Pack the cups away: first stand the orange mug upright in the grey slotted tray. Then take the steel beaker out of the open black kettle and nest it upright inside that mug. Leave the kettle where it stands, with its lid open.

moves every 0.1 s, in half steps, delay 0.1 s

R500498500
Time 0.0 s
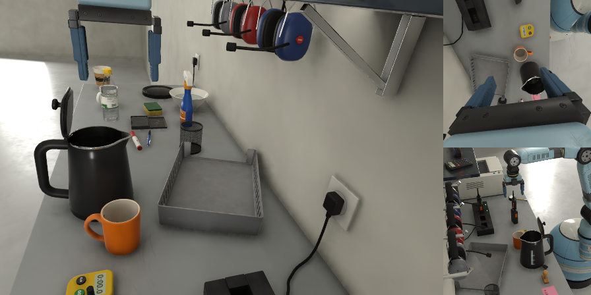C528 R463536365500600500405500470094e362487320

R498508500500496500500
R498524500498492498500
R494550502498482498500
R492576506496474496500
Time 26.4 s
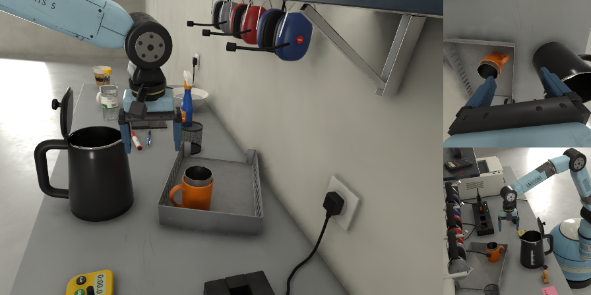C528 R469581392503599513402505480094e374492332

hold
hold
hold
hold
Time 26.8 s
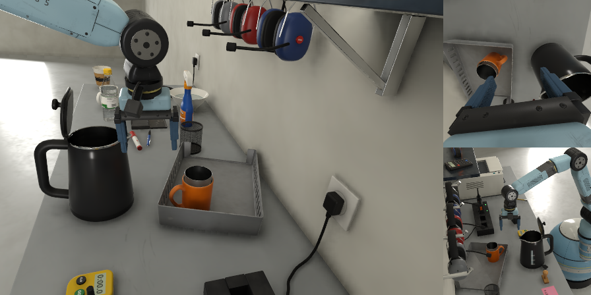C528 R468581391503599513402505480094e373492331

hold
hold
hold
hold
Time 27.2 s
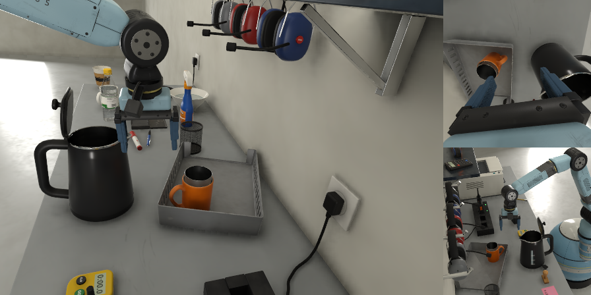C528 R468581391502599513402505480094e373492331

hold
hold
hold
hold
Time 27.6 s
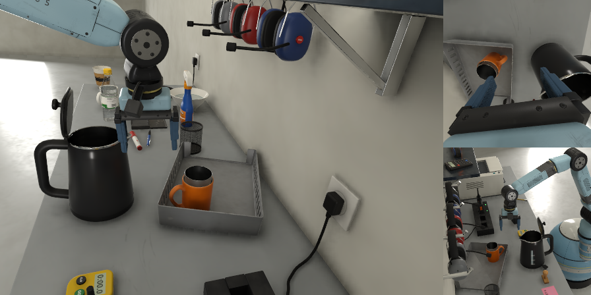C528 R468581391502599513402505480094e373492331

done
